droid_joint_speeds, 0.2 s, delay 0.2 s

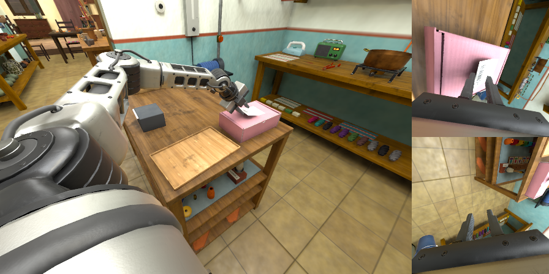R joints 60 49 -42 93 84 -81 32, 539 -210 152, 32 49 -81, -12 87 47, 30. L joints 100 64 -112 82 -94 34 104, 614 403 108, 69 -10 -72, 71 -11 70, 24. Torso joints 329. Base. Head 49 39. Camera 97 64 433, 51 58 -63, 75 -66 0

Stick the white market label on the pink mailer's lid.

[0.00, 0.00, 0.00, 0.01, 0.00, 0.00, 0.01, 0.73, 0.16, -0.21, 0.02, -0.31, 0.23, 0.76, -0.18, 0.78, 0.000, 0.000, 0.000, 0.00, 0.00, 0.00]
